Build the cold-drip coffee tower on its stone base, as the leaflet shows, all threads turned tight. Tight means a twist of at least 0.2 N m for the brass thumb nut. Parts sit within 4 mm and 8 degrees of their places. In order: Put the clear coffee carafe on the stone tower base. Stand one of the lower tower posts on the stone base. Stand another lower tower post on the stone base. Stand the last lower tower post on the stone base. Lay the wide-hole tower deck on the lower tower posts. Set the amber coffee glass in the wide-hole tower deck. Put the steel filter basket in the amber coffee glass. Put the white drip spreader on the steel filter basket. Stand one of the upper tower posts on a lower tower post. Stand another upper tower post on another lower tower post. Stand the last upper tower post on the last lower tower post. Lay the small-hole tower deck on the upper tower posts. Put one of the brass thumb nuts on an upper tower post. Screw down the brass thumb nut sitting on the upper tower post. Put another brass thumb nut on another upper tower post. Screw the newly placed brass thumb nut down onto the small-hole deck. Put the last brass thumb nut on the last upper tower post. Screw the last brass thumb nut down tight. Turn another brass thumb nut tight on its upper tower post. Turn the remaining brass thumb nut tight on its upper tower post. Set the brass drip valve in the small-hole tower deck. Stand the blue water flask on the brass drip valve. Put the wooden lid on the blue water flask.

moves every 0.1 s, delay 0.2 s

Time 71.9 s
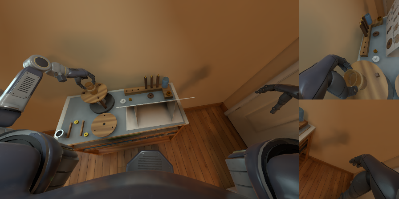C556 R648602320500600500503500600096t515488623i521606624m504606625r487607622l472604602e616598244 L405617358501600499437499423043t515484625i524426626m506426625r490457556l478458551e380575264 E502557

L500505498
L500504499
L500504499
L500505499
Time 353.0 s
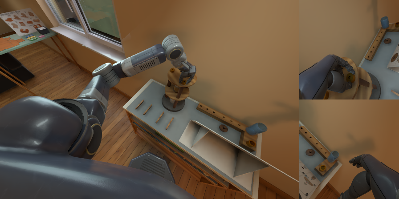C555 R669602261500600500539500592096t515488623i521606624m504606625r487607622l472604602e612598202 L550597353500600500410500457002t502466625i528442626m507456569r490458562l479459556e453573337 E523555

Lt500503499i501495499
Lt506506500i494493500
Lt512508500i488492500
Lt514507500i486494500
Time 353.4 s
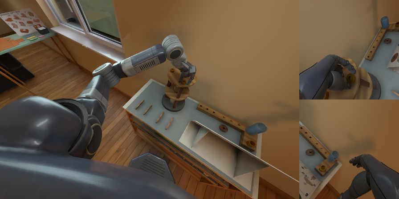C555 R669602261500600500539500592096t515488623i521606624m504606625r487607622l472604602e612598202 L550597353500600500410500457007t499469624i530439625m507456569r490458562l479459556e453573337 E523555

Lt510502499i490500499
Lt506494499i496506499
Lt503488498i500512498
Lt501487498i501512498
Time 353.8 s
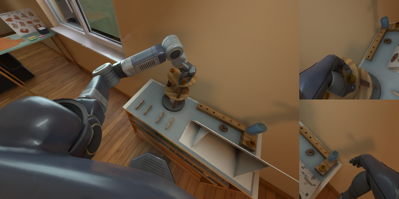C555 R669602261500600500539500592096t515488623i521606624m504606625r487607622l472604602e612598202 L550597353500600500410500457016t514475624i516433625m507456569r490458562l479459556e453573337 E523555

Lt499488498i502512498
Lt498489498i503512497
Lt497488498i504512497
Lt496487497i504512496
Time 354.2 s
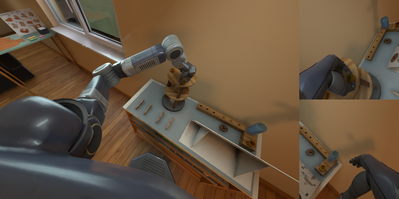C555 R669602261500600500539500592096t515488623i521606624m504606625r487607622l472604602e612598202 L550597353500600500410500457012t514472625i516436626m507456569r490458562l479459556e453573337 E523555

Lt496486497i504513496
Lt497485497i504513496
Lt499485498i503513497
Lt500485499i501513497
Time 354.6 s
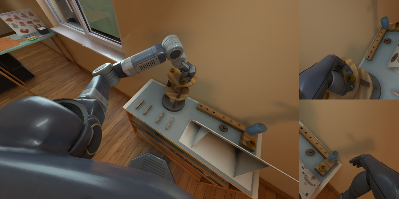C555 R669602261500600500539500592096t515488623i521606624m504606625r487607622l472604602e612598202 L550597353500600500410500457009t507471624i522438626m507456569r490458562l479459556e453573337 E523555

Li499512497
Lt496499500i503500500
Lt496502500i505497500
Lt498504500i503496500
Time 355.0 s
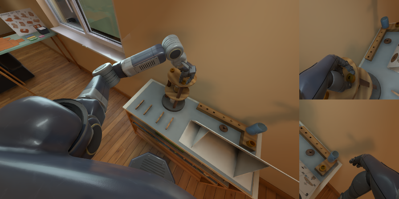C555 R669602261500600500539500592096t515488623i521606624m504606625r487607622l472604602e612598202 L550597353500600500410500457001t501466625i528443626m507456569r490458562l479459556e453573337 E523555

Lt503506500i497493500
Lt510507500i490492500
Lt514507500i486493500
Lt512504500i489497500
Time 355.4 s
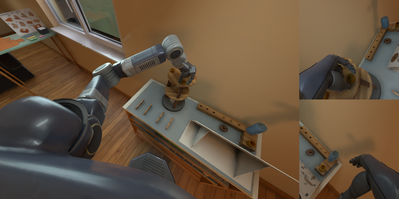C555 R669602261500600500539500592096t515488623i521606624m504606625r487607622l472604602e612598202 L550597353500600500410500457009t501470625i529437626m507456569r490458562l479459556e453573337 E523555

Lt508497499i494504499
Lt504491498i499510498
Lt502487498i501513498
Lt498489498i501512498
